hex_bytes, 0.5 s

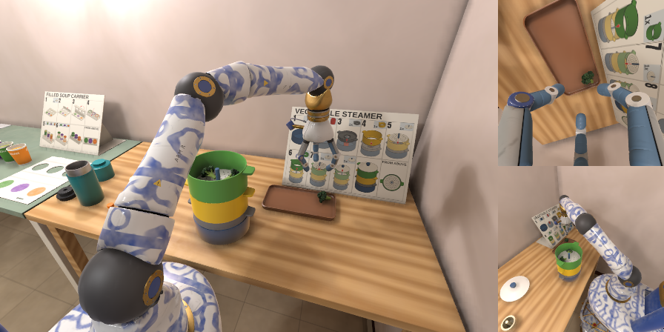R 200 380 650, 9 100 1, 93 -9 37, 58, tips 0 -37 147, 32 18 147, -32 18 147. Base. Camera 540, -2 51 86, 100 3 0

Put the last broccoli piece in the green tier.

7E2966B40934807A80980800800800800800800800800800800800800
